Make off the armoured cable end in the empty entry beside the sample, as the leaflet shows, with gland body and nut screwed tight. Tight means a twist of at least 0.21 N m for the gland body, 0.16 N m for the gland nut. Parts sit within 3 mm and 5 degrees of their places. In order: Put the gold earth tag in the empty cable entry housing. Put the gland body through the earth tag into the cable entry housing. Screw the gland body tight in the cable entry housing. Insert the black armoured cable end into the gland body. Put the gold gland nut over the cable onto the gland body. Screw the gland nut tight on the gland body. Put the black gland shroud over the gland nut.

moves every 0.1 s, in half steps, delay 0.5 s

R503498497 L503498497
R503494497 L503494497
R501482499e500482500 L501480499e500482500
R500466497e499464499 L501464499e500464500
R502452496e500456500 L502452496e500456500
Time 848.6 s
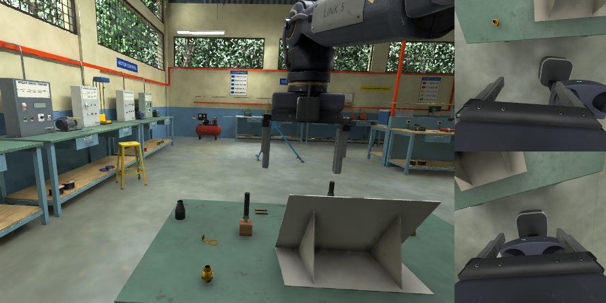C511 R636532349500600500598500480110e629483272 L529525355500600500598500480110e542477278

R503446497e501458501 L502446496e500458500
R501448499e501458501 L503448497e500458500
R502458496e500458500 L503456497e500458500
R502460496e500458500 L501460499e500458500
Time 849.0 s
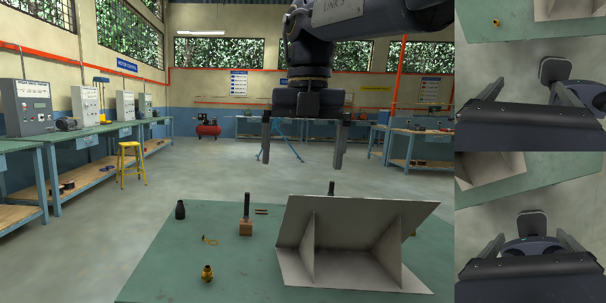C511 R636528350500600500598500480110e629479272 L529521355500600500598500480110e542473279

R503460497e500458500 L500460497e500458500
R503468497e497460500 L503466497e500458497
R503482497e496474498 L503482497e500472497
Re499490499
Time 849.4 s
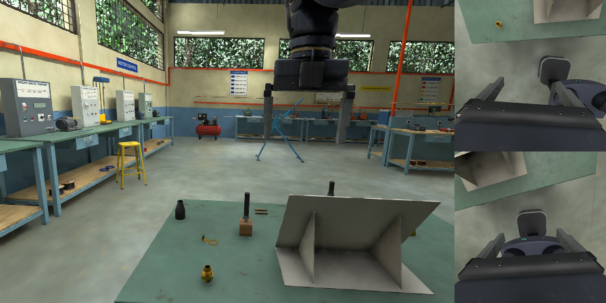C511 R636517349500600500598500480110e629470272 L529510355500600500598500480110e542464279

hold
hold
hold
hold
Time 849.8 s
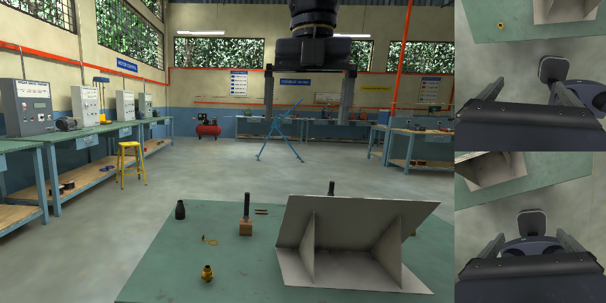C511 R636510349500600500598500480110e629462272 L529504355500600500598500480110e542456279

B499501499
B498505498
B497510496
B495514494
B493519492
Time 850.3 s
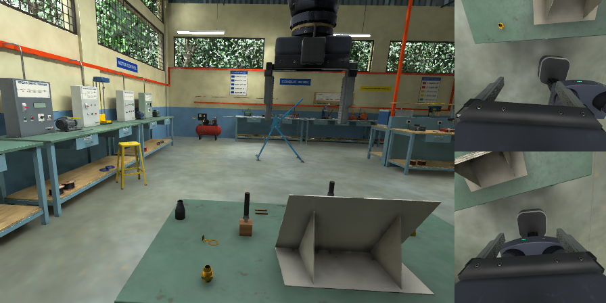C511 R636510349500600500598500480110e629462272 L529504355500600500598500480110e542456279

B492524490
L499498496 B491527488
B489531487
R500500497 B488535485
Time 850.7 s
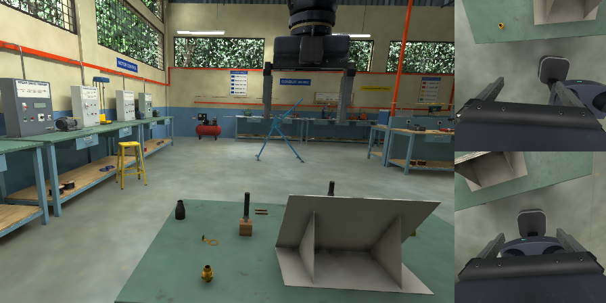C511 R634510349500600500598500479110e625462271 L527504355500600500598500479110e539456279

B487540483
B485544482
B484547480
B483550479
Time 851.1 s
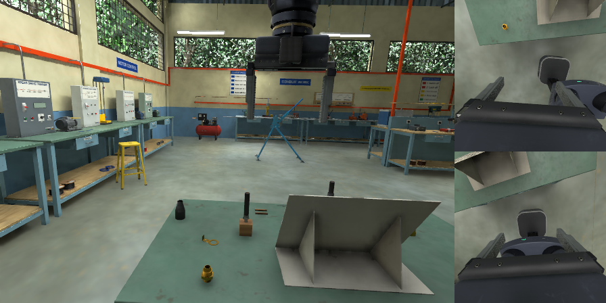C511 R625510347500600500597500476110e613462270 L519504357500600500597500476110e527456280

B482554477
B481557476
B481559475
B480562474
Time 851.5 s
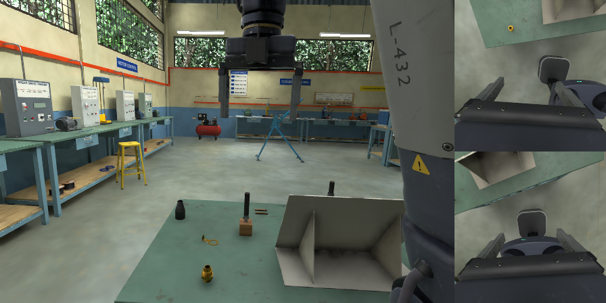C511 R611511344500600500596500471110e594462268 L505504359500600500596500471110e509456283

B479563473
B478566472
B478567471
B477568471
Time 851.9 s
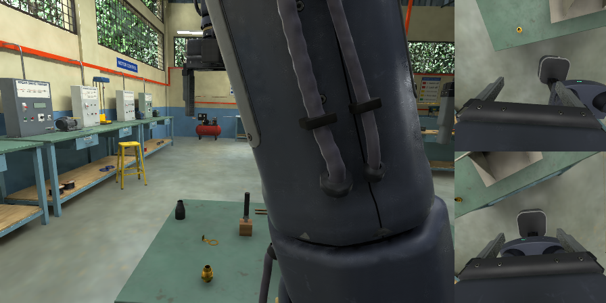C511 R592511341500600500593500464110e569462266 L487504364500600500593500464110e485456288

B477570470
B477571470
B477571470
B476571470
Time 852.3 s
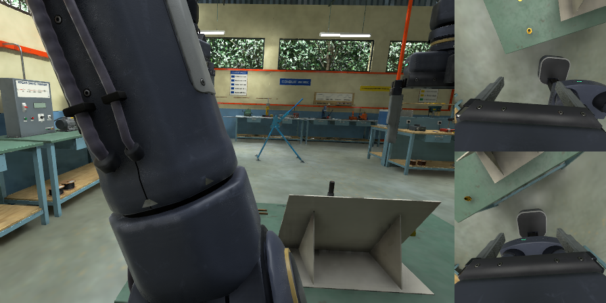C511 R569510340500600500590500456110e540462268 L467504372500600500590500456110e458456296

B477570470
B477572470
B477570471
B477568471
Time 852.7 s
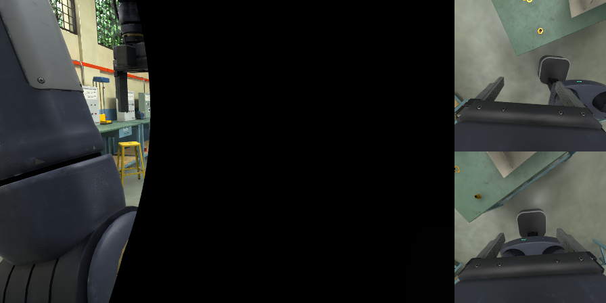C511 R545510341500600500586500448110e509462271 L446504382500600500586500448110e430456307

B478566471
B479565473
B479564473
B480559475
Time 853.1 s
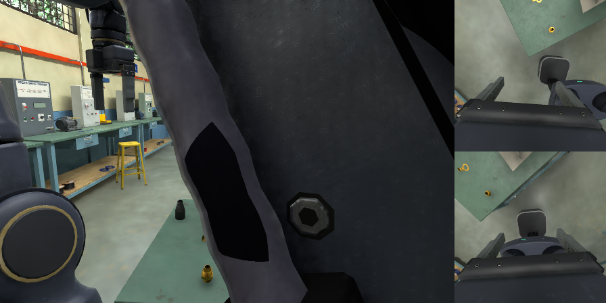C511 R520510344500600500581500441110e478462278 L425504394500600500581500441110e403456321

B481558475
B482556476
B483552478
B483548480
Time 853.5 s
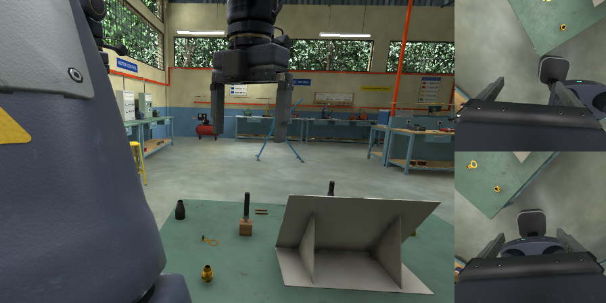C511 R498510349500600500575500434110e451462287 L408504407500600500575500434110e379456335

B484545481
B486541482
B487539483
B488535485
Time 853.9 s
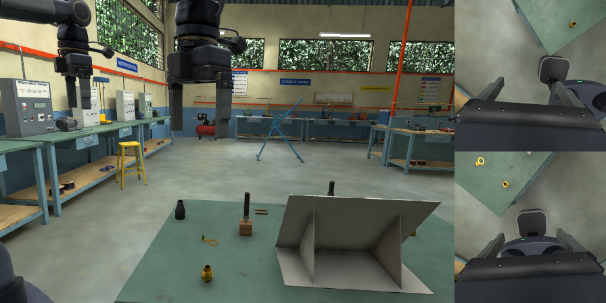C511 R479510355500600500570500429110e428462296 L393504419500600500570500429110e360456350

B490529488
B491526489
B493520491
B494517493
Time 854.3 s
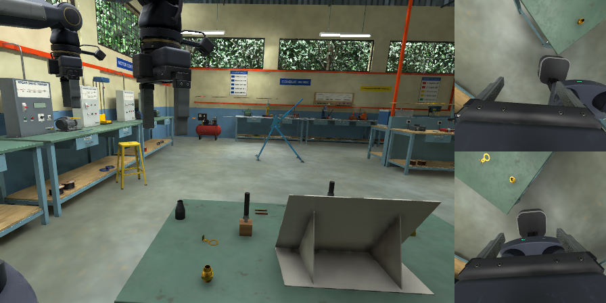C511 R465510360500600500566500425110e410462304 L383504429500600500566500425110e346456362

B496512495
B498507497
B499503499
B500503499
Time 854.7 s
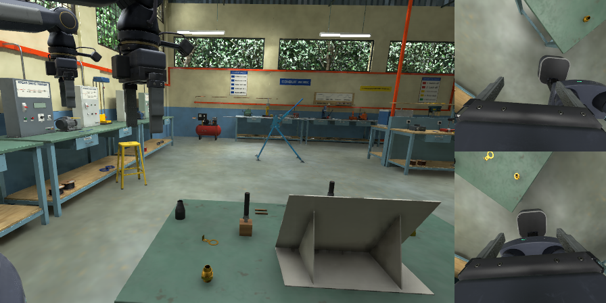C511 R455510364500600500563500422110e400462309 L376504436500600500563500422110e337456369

B500505498
B500508496
B501511494
B501515493
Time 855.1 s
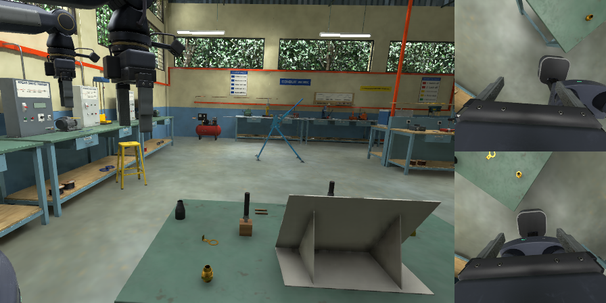C511 R452510366500600500562500422110e397462311 L374504439500600500562500422110e335456372

B501519491
B501523489
B502525488
B502529487
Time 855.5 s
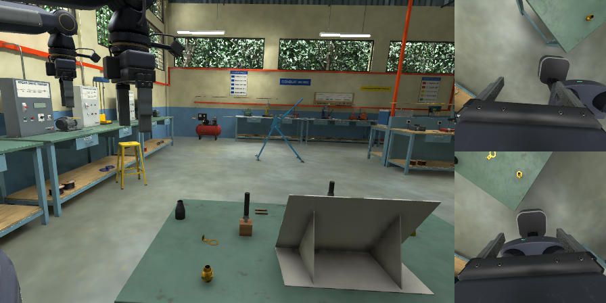C511 R451510367500600500561500421110e395462314 L373504441500600500561500421110e334456375

B502532485
B502536483
B502538482
B503541481
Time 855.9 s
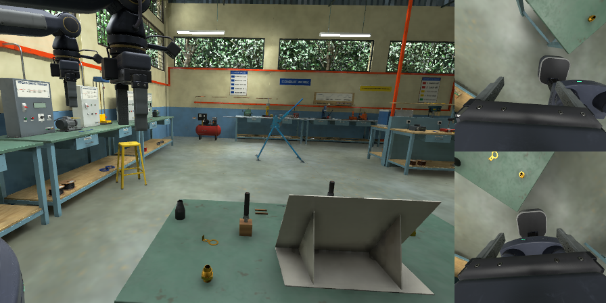C511 R448510372500600500559500419110e390462321 L372504448500600500559500419110e330456384

B503544480
B503548478
B504551476
B504553475
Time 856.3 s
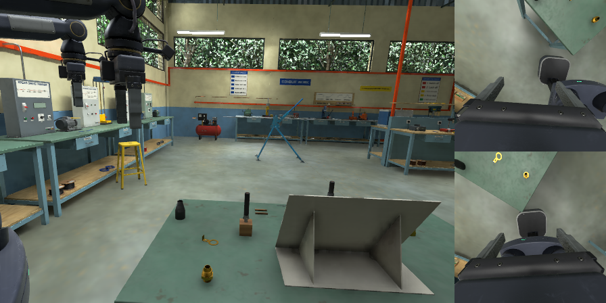C511 R443510381500600500555500417110e382462333 L371504460500600500555500417110e326456399

B504554474
B504557472
B504560472
B505562471
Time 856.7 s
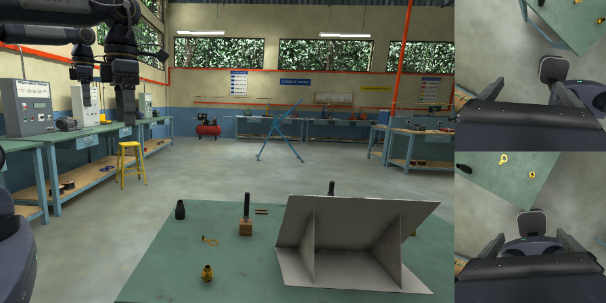C511 R436510393500600500550500413110e372462350 L370504477500600500550500413110e321456420

B505564470
B505566469
B505568468
B506570467
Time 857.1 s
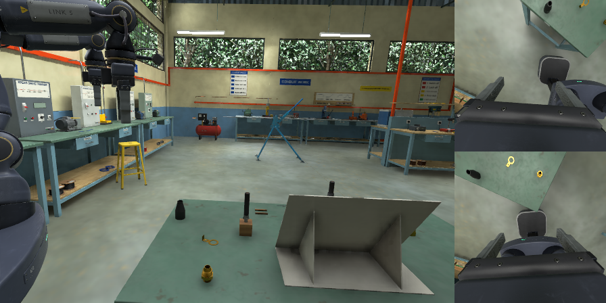C511 R429510408500600500542500409110e362462371 L370504497500600500542500409110e316456444

B506570467
B506572466
B506571466
B506573466
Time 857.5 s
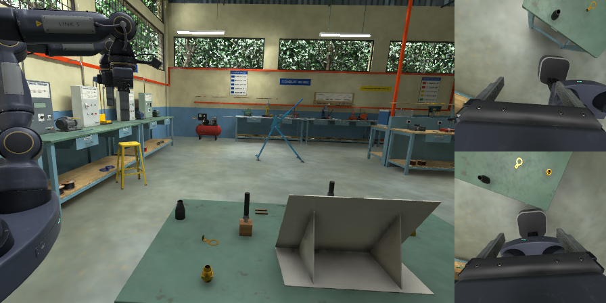C511 R423510427500600500534500406110e352462396 L372504521500600500534500406110e314456474

B506575465
B506574465
B506575465
B506577464
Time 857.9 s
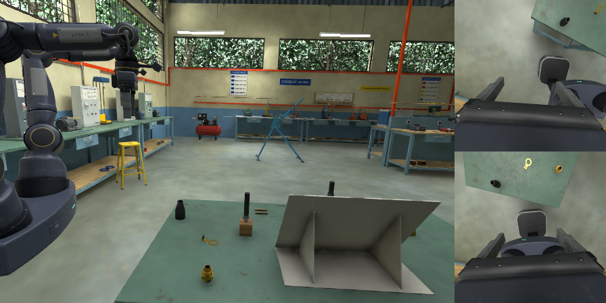C511 R418510448500600500524500403110e345462425 L377504547500600500524500403110e315456506

B506576464
B506575464
B506576464
B506574465
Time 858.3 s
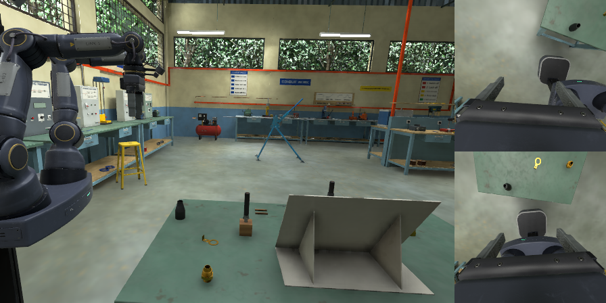C511 R416510471500600500514500401110e340462456 L385504573500600500514500401110e319456539

B507577464
B506574465
B506573465
B506571466
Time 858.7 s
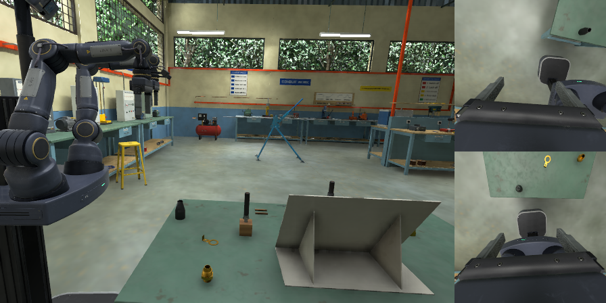C511 R415510494500600500503500400110e339462487 L396504599500600500503500400110e326456572

B506571467
B505570468
B505569467
B505568468
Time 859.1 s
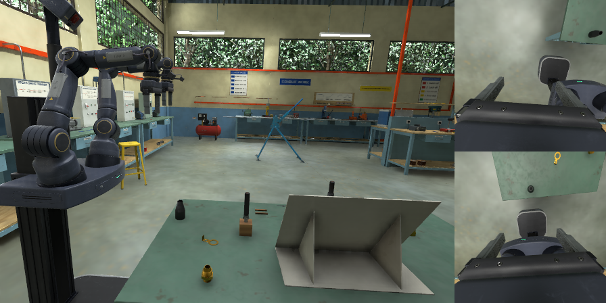C511 R418510517500600500492500400110e341462518 L410504624500600500492500400110e338456604

B505566469
B505563470
B505562471
B505560472
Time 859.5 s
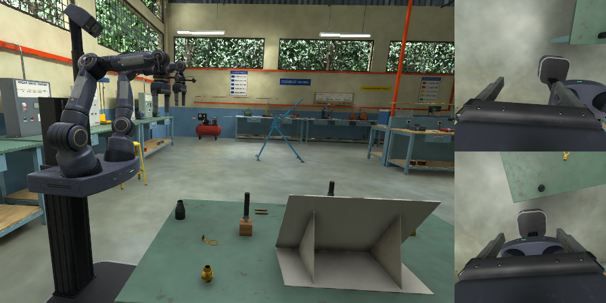C511 R422510537500600500482500402110e345462546 L425504644500600500482500402110e351456633

B504558473
B504555474
B504553475
B504549477
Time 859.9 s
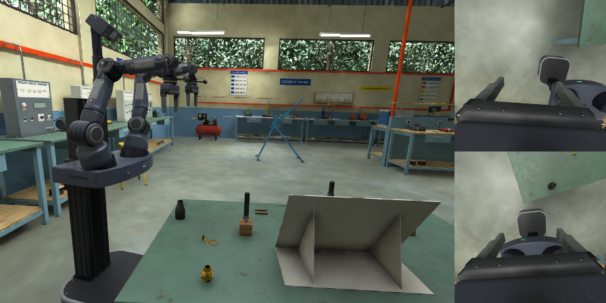C511 R428510556500600500473500404110e352462572 L441504662500600500473500404110e366456657

B503548477
B503544479
B503540481
B503538482
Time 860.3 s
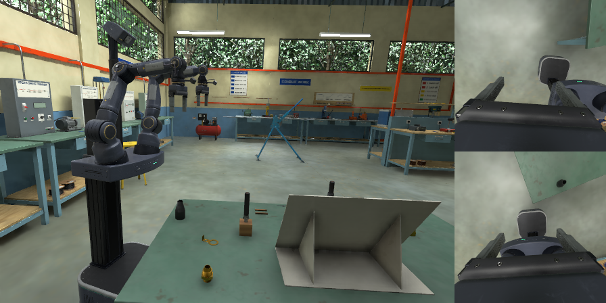C511 R434510572500600500465500406110e360462593 L456504677500600500465500406110e381456677

B502535484
B502532485
B502528487
B501525488
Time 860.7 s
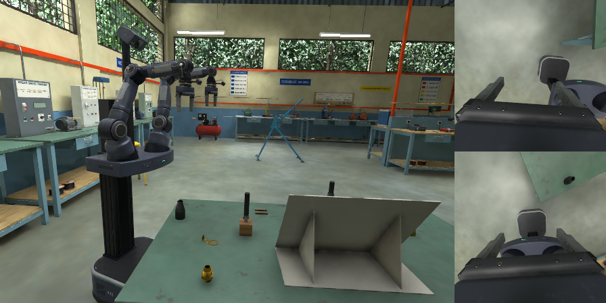C511 R441510585500600500459500409110e368462610 L470504688500600500459500409110e394456693

B501522489
B501518491
B501515493
B501512495
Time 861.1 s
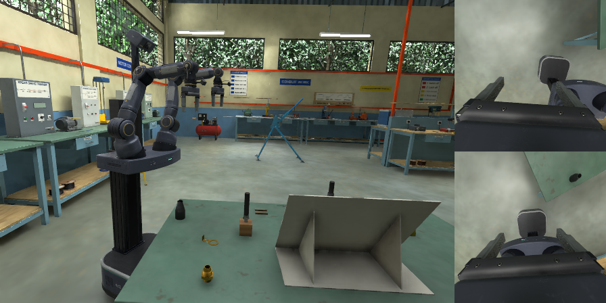C511 R446510594500600500454500411110e374462622 L480504695500600500454500411110e404456703

B501509496
B500505498
B500502499
B504506498
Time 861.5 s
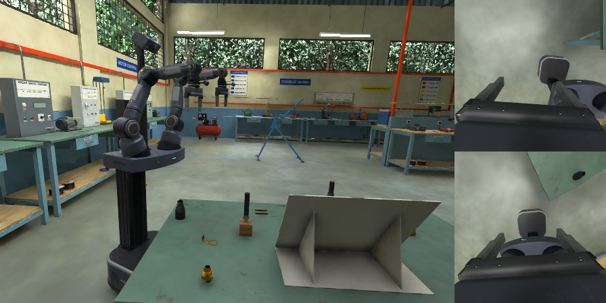C511 R449510599500600500452500412110e378462629 L486504699500600500452500412110e410456709

B509514495
B515523492
B520531490
B525538488
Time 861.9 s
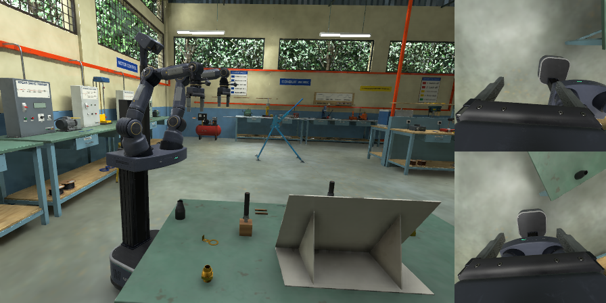C511 R451511601500600500451500413110e379462631 L488504701500600500451500413110e412456711

B529543486
B533548484
B534551483
B536554481
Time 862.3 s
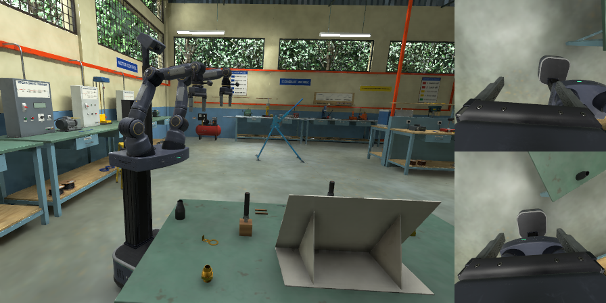C511 R457510603500600500449500414110e389462636 L496504702500600500449500414110e423456715

B537555481
B537556482
B537555482
B535551482
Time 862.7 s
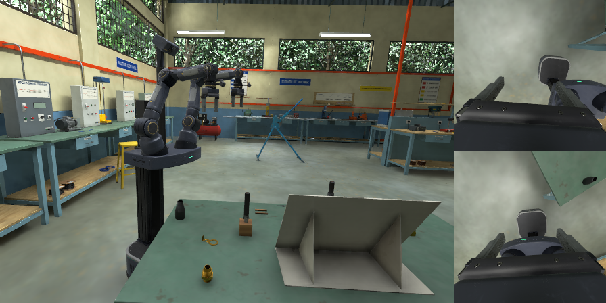C511 R477510610500600500445500416110e410462646 L521504707500600500446500416110e449456724

B532548484
B528542486
B525537487
B519530490
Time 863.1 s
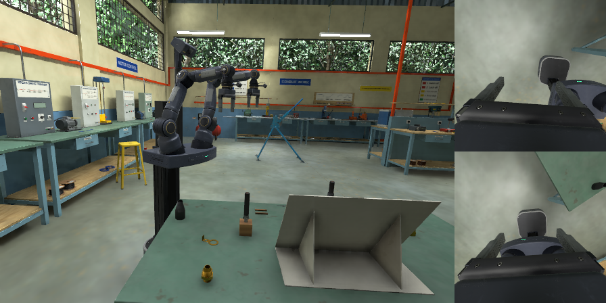C511 R501510617500600500441500419110e437462656 L550504712500600500441500419110e479456732

B514523493
R496498501 B509514495
B505506497
B510500497
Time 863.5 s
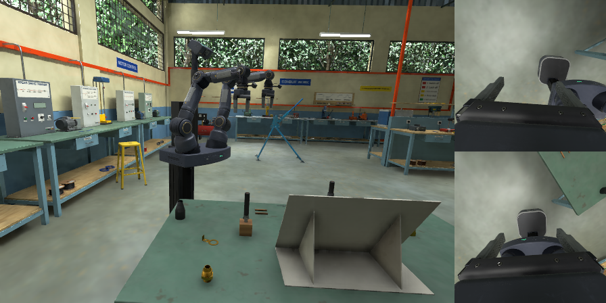C511 R521510621500600500437500422110e457462663 L575504713500600500437500422110e503456737

B524497494
B539496489
B548495486
B550495485
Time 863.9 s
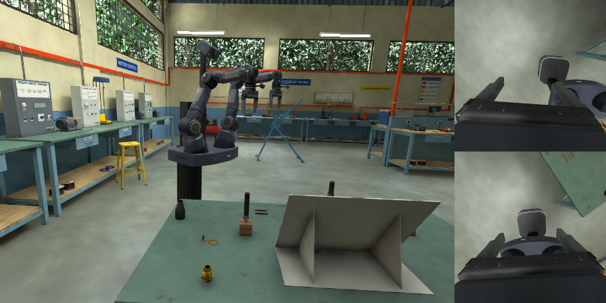C511 R529510623500600500435500424110e465462666 L585504714500600500435500424110e512456739

B543496487
B532497491
B516498495
hold
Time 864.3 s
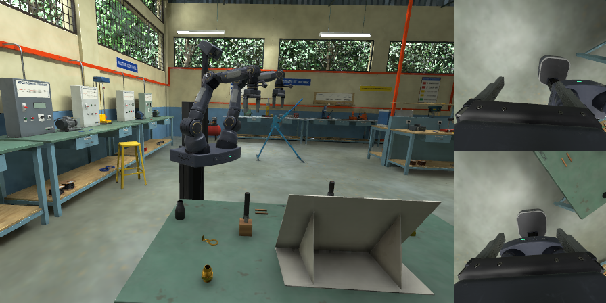C511 R536510613500600500434500425110e475462654 L594504702500600500434500425110e524456726

hold
hold
hold
hold
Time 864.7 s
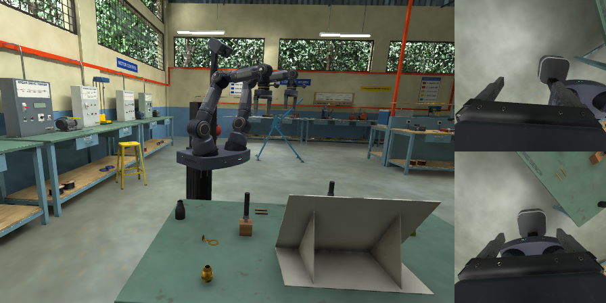C511 R546511597500600500431500428110e483462644 L607504685499600500431500428110e534456714

hold
hold
hold
hold
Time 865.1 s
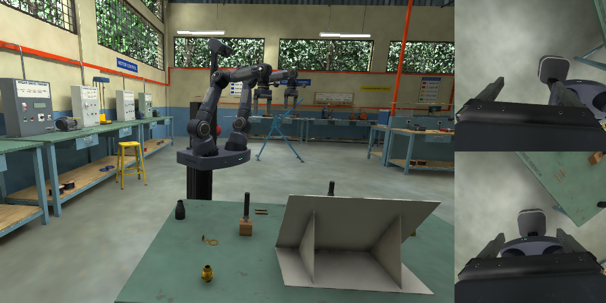C511 R545510598500600500431500428110e484462644 L606504685500600500431500428110e535456714

hold
B504499499
B513498496
B525497493
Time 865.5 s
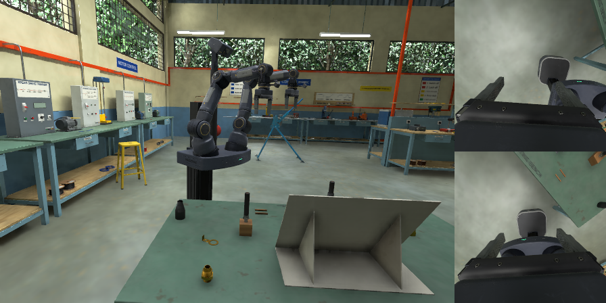C511 R545510597500600500431500428110e484462644 L607504685500600500431500428110e535456714

B535496490
B545495487
B552493484
B559492483
B563492482
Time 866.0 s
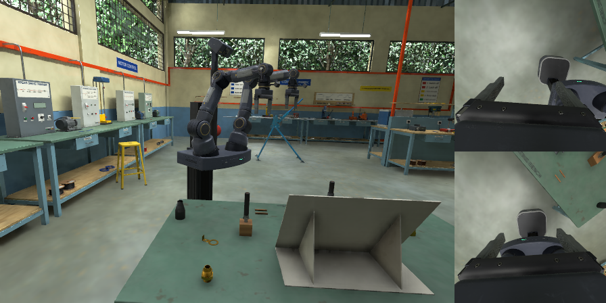C511 R546510594500600500430500428110e487462640 L608504682500600500430500428110e539456709

B565492481
B566491480
B564491481
B563491481
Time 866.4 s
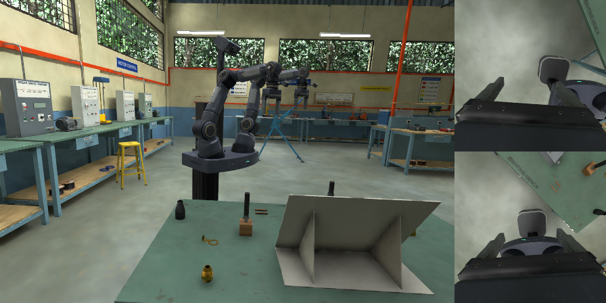C511 R557510575500600500427500431110e500462622 L622504660500600500427500431110e555456689

B557492483
B549494486
B541495488
B531496491
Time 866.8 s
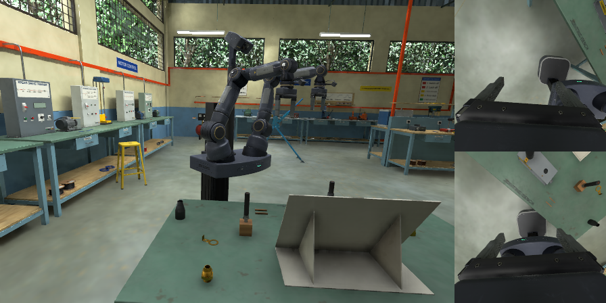C511 R570510548500600500424500435110e515462598 L640504629500600500424500435110e574456662

B521497494
B510499497
hold
hold
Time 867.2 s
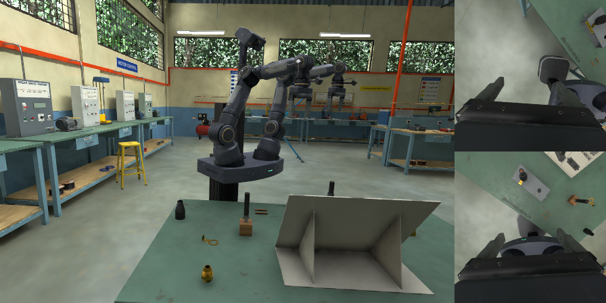C511 R579510525500600500421500439110e525462580 L653504602500600500421500439110e587456640

hold
hold
hold
hold
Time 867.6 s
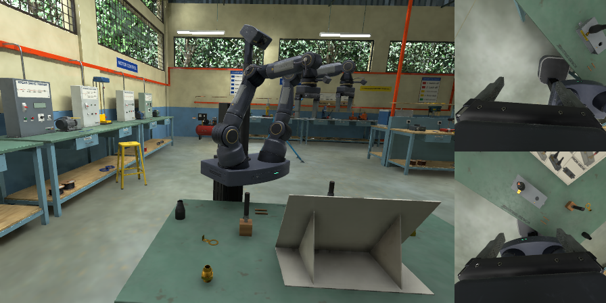C511 R581510517500600500420500440110e528462575 L656504593500600500420500440110e590456635

hold
hold
R493496495499498499500
R486488488496496496500
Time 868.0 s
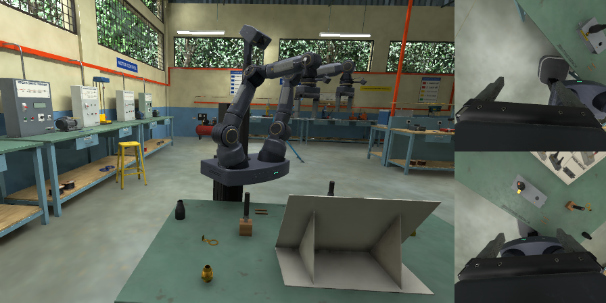C511 R581510518500600500420500440110e528462574 L656504594500600500420500440110e591456635

R478480479495492494500e482492500
R470474470492486491500e479490500
R461466460488482489500e467486500
R450460451485480489500e458484498
